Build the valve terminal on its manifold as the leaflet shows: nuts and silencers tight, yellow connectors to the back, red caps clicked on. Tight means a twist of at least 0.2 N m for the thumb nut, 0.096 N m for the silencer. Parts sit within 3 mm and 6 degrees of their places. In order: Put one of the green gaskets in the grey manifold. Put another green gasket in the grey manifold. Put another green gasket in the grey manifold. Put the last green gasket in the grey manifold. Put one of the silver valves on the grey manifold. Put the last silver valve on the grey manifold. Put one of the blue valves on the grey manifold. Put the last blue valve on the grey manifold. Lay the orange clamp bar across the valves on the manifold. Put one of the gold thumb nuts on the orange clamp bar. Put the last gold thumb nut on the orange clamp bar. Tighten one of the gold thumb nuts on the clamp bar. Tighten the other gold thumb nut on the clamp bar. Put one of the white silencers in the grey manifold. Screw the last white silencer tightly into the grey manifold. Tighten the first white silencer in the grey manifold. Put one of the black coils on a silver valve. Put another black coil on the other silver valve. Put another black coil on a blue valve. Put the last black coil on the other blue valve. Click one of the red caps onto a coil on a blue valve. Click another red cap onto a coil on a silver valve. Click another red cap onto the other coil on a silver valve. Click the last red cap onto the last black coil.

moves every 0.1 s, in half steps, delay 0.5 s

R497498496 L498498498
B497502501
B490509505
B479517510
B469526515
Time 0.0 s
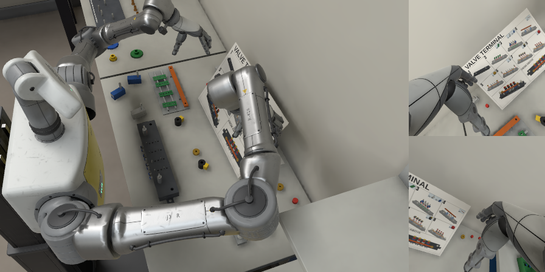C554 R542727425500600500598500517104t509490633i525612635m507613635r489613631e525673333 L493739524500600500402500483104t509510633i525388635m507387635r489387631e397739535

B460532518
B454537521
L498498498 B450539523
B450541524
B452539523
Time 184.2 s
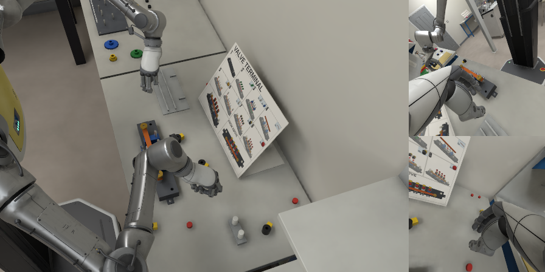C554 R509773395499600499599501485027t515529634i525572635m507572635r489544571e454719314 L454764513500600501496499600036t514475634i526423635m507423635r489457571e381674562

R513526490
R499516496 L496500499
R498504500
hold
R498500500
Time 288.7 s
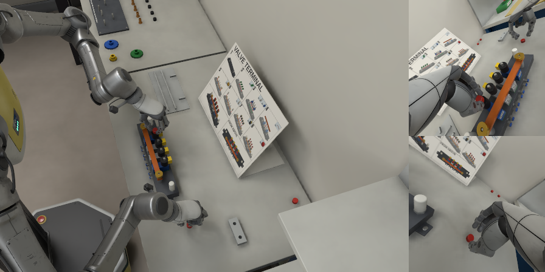C554 R492795383500600500595500531028t515529634i526573635m507573635r489544571e421738299 L460778464501600500402501521012t516464634i525436635m507436635r489453560e384725543

Rm500501500 L498500500t500500499i500501500m500501500
Lt500501500i500499500m500499500
Rt500499500
Lt500501500i500499500m500499500
L498498500i500498500m500498500
L498496500t499504500i500494500m500494500r500500501
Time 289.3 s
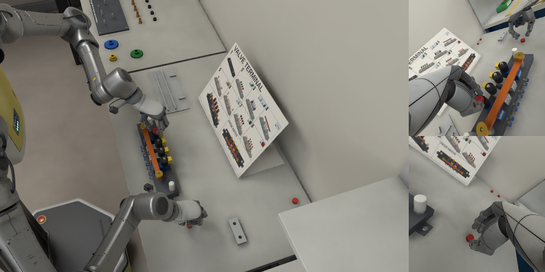C554 R492795383500600500595500531026t515530634i526573636m507572635r489543571e421738299 L460778464501600500402501521013t516465634i525436636m507436636r489453560e384725543

L498494500t499506500i500493500m500492500r500502505
L498488500t499504500r500501505
L498478500m500498500r500501506
L510476498500500502500r500501505
L527484494r500502505
L533496493
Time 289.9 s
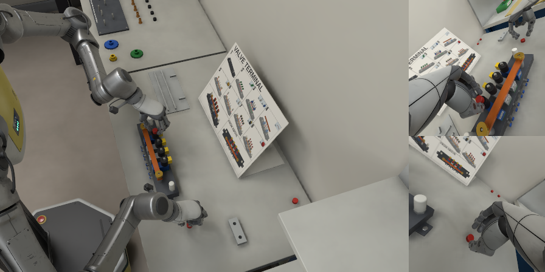C554 R492795383500600500595500531028t515528634i526573636m507573635r489543572e421738299 L460778464501600500402501521022t515469634i525431636m507431636r489453561e384725543

L519510495r500501502
L506516497
L498518500
L498520502t500499500
R500500502 L499524504t500498500
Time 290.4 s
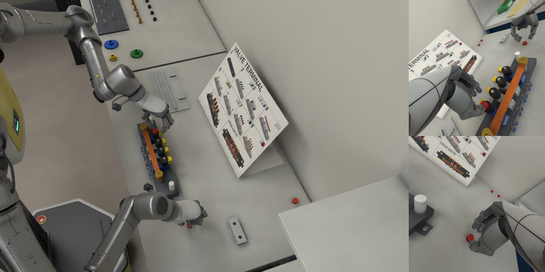C554 R492795383500600500595500531028t515528634i526573636m507573635r489543572e421738299 L464775464500600500402500521029t515472634i526427636m507427636r489456570e387723542

L499526504
hold
L499518504
L498508502t500498500
L488498504e491500507
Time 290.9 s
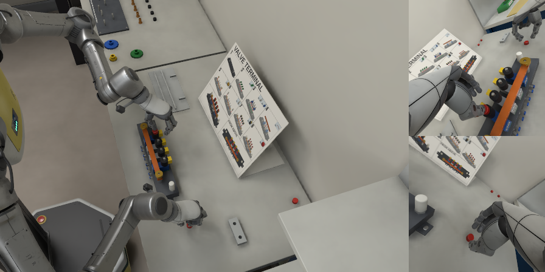C554 R492795382500600500595500531028t515528634i526573636m507573635r489543572e421738300 L466776463500600500402500521029t515473634i526427636m507427636r489457571e389724540

L475490506
L467492507
L468502505
L478514503t500501500
L488520502
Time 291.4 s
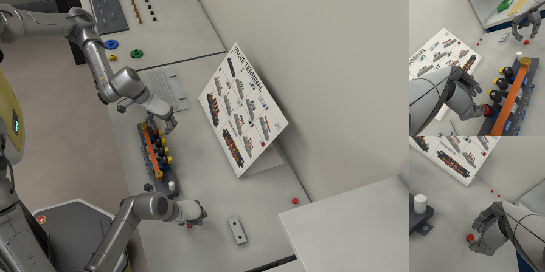C554 R492795383500600500595500531028t515528634i526573636m507573635r489543572e421738300 L466776463499600500402499521028t515471634i526427636m507427636r489457571e389723541

L496516501
hold
L498500500
hold
hold
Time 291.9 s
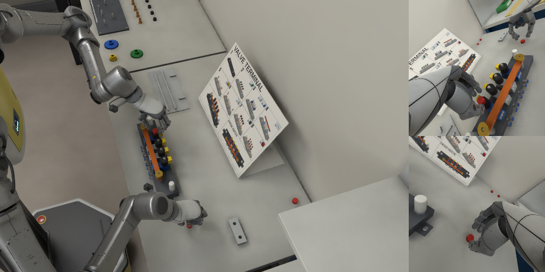C554 R492795383500600500595500531028t515528634i526573636m507573635r489543572e421738300 L460778464500600500402500521028t515471634i526427636m507427636r489457571e384725543

Lt500497500i500504500m500504500
Lt501496501i500506500m500506500
Li500506500m500506500
Lt501496500i500506500m500506500
Lt501494500i500506500m500506500
Lt501494500i500506500m500501500
Lt500498499i500502499m500502499
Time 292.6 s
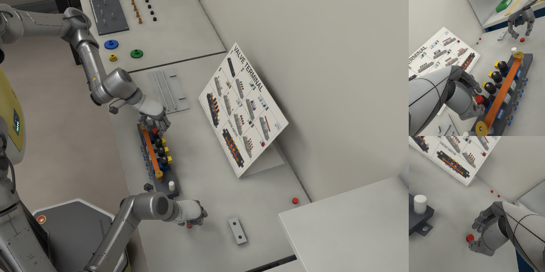C554 R492795383500600500595500531028t515528634i526573636m507573635r489543572e421738300 L460779464500600500402500521027t515471634i526428636m507428636r489457571e384725543

Lt501493497i499504498m500505497r500500499
Lt501491497i499505498m500507497r500500497
Lt501491498m500506498
L498498500t501492497r500500497
L498494500t501492497r500500497
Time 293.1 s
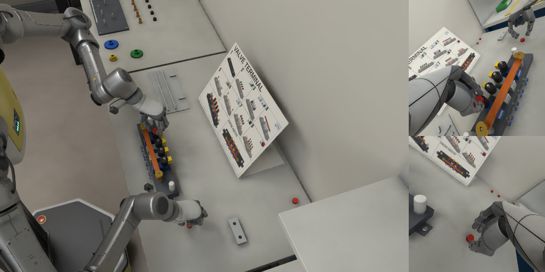C554 R492795383500600500595500531028t515528634i526573636m507573635r489543572e421738300 L460779464500600500402500521014t516465635i526436636m507435637r489457571e384725543

Lt501492498r500500497
L498492500
L498492500t501490497r500499497
Lt501488497i498505498
Lt501487496i498506498m499506497r500499497
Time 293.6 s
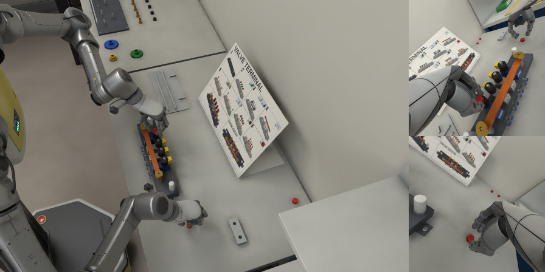C554 R492795383500600500595500531028t515528634i526573636m507573635r489543572e421738300 L460779464500600500402500521012t516465634i526437636m507436636r489457568e384725543

Lt501487496
Lt501487496r500499498
R498502500 Lt501488496
R498510498500498500500 Lt501488496r500499499
R498518498 Lt501488496r500499499
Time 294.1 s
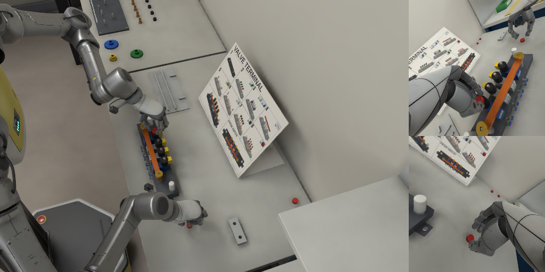C554 R492795383500600500595500531028t515528634i526573636m507573635r489543572e421738300 L460778464500600500402500521013t516465634i526437636m507436636r489456563e384725543

R498522498 Lt501488497
R496520501 Lt501487497
R496516501 Lt501487497
R498510500 Lt501487496
Lt501487496
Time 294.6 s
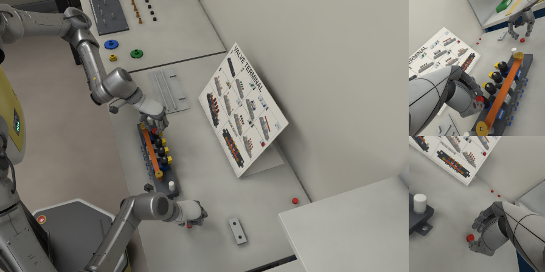C554 R492797382500600500595500532028t515528634i526573636m507573635r489543572e420739300 L460778464500600500402500521012t516465634i525437636m506436636r489454561e384725543

Lt501487496
Lt501488496
Lt501488496
Rt501504500i500495500m500496500 Lt500488496
Rt501505500i500494500m500495500 Lt500487496
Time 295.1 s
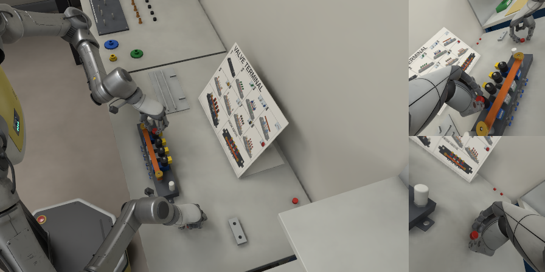C554 R492801382500600500595500532028t515528634i526573636m507573635r489543572e419740301 L460778464500600500402500521012t516465635i525437636m506436635r489454560e384725543

Rt501505500i500493500m500495500 Lt500487497
Rt501504500i500493500m500495500 Lt500487497
Rt501504500i500493499m500495500 Lt500487496
Rt500501500i500493499m500495500 Lt500487496
Rt500502499i500497499m500499499 Lt500487496
Rt501509497i499496498m500498498r500500498 Lt500488496
Rt502515496i498495498m500496498r500500497 Lt500488496
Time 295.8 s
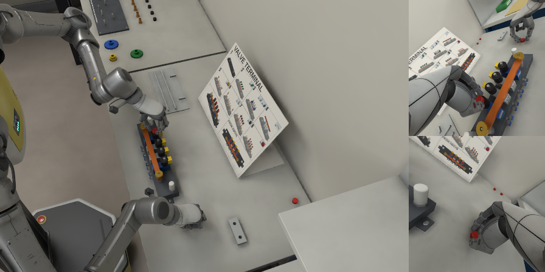C554 R492801382500600500595500532017t516533634i526566636m507568635r489543572e419740301 L460778464500600500402500521012t516465635i525437636m506436635r489454560e384725543

Rt502516496i498493498m500494498r500500497 Lt500487496m500505498
R498496500t501514496r500500497 Lt500487496
R498492500t501513496i498491497m499493497r500500497 Lt500487496
R498488500t501513496r500500497 Lt500488496
R498486500t501513496r500501497 Lt500488496
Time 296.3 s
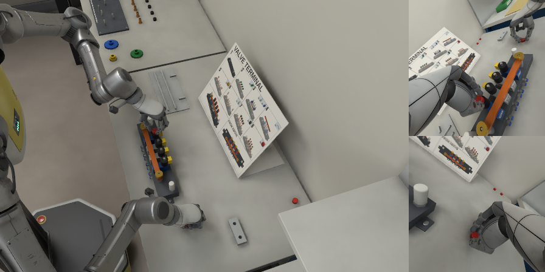C554 R492801382500600500595500532013t516534634i526562635m507565635r489544570e419740301 L460778464500600500402500521012t516465635i525437636m506436635r489454560e384725543

R498490500t501513496r500501497 Lt500488496
R498494500t501513496r500501497 Lt500488496
Rt501513496r500501497 Lt499488497
Rt501513496 Lt499488497
Rt501513496r500501498 Lt499487497
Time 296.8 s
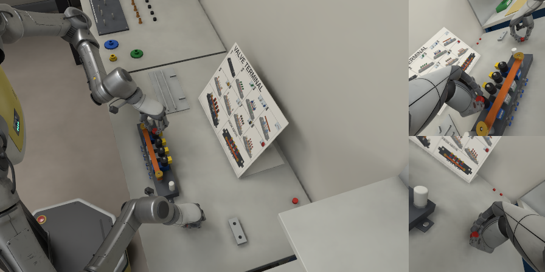C554 R492799382500600500595500532011t516536634i526563636m506564635r489544565e419740300 L460778464500600500402500521012t516465634i525437636m506436636r489454560e384725543

R496490503t500513496r500501499 L498494500t500494498i500503499m500503499
R495476505t500513496 L498492500t500500499i500501500m500501500
R489458522500496500500t500513496e522486501 Lt500501500i500499500m500499500
R479442548500490500500t500513496
R471436573500484500500t500513496 Lt500501500i500498500m500499500
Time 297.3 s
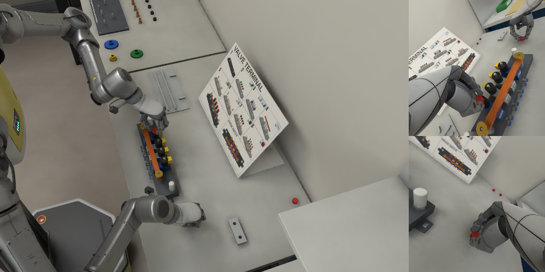C554 R492799382500600500595500532011t516536634i526563636m506564635r489546561e420739300 L460778464500600500402500521012t516465635i525437636m506436636r489454560e384725543

R465440586500482500500t500513496m500494498 Lt500502500m500498500
R462448595500480502500t500513496 L496496501t499505500i500495500m500494500r500500501
R463454597500480502500t500513496 L496488501t499506500i500492500m500491500r500502505
R461460599502480500500t500513496m500494497e546512564 L493474509500504500500t499504500m500494500r500501506
R459464600502480500500t500513496 L487460522500512500500t500501500r500501506
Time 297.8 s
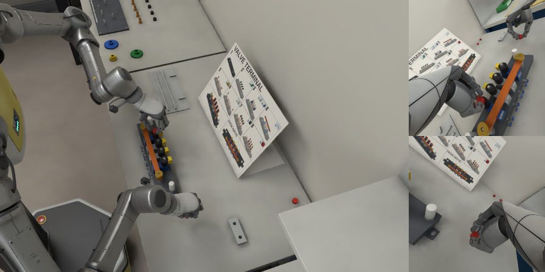C554 R489788391500600500593499538011t516536634i525563636m506564635r489546560e425738302 L460777464500600500402500521015t516466635i526436636m506435636r489454560e384725543

R459468600502478502500t500513496 L477454546500526500500r500501506
R459470602500478502500t500513496 L463456575500540500500e452394578
R460474604500478500500t499513496 L454464592498550500500r500501503
R458478604502478500500t499513496 L451470601498556500500m500501500
R459486600502480500500t499513496 L449478601498558502500
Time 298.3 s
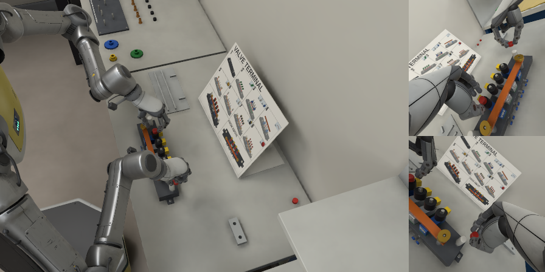C554 R479777416500600501585499553011t516536634i525563636m506564635r489546560e435742317 L459773466500600500403500524029t515472634i526427636m507426636r489455566e384721546

R464494591502482502500t499513496m500495498e524504577 L449484601498558502500
R470506569502484502500t499513496e517502542 L454490596498554502500e485350519
R480514544502490500500t499513496e505504534 L461496589500548502500e503372504
R489516522502494500500t499513496e495508521 L464500583500544502500e500420500
R495514509t499513496i499492497e495506509 L465510574500542502500
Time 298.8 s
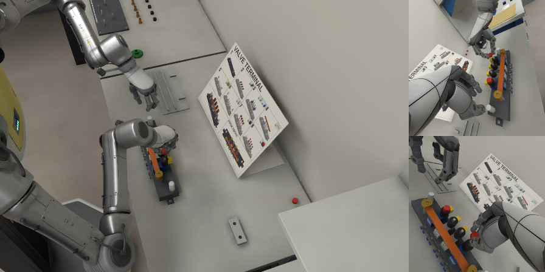C554 R468771443500600501573499569012t516536634i525563636m506564635r489546560e443745339 L448765489501600501423500564029t515472634i526427636m506427636r489457571e368689564

R496510503t499513496 L465518564500538502500
R498506498t499513496 L476524542500528502500
R500504498t499513496 L487522520500514502500
R499502496t499513496 L494514503
R499500496t499513496
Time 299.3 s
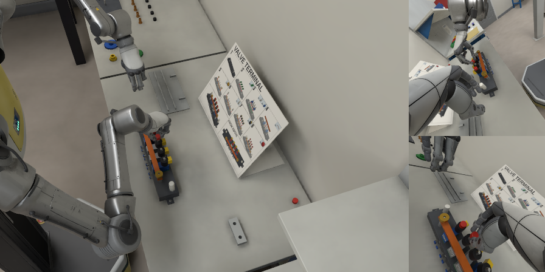C554 R463775455499600502566499575012t516536634i526563636m506564635r489546560e444746349 L437765512501600500456500590029t515472634i526427636m506427636r489457571e363664567

Rt499513496
Rt499513496
Rt499513496
Rt499513496
R499498496t499513496
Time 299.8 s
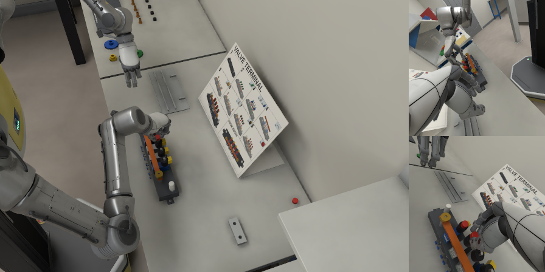C554 R463776455499600502566499575011t516536634i526562636m506564635r489546560e444746348 L434770518501600500468500595029t515472634i526427636m506427636r489457571e362667567

R499498494t499513496 L501498496
Rt499513496
Rt499513496
Rt498513496
Rt498513496
R500500498t498513496
R500502498498500498500t498513496
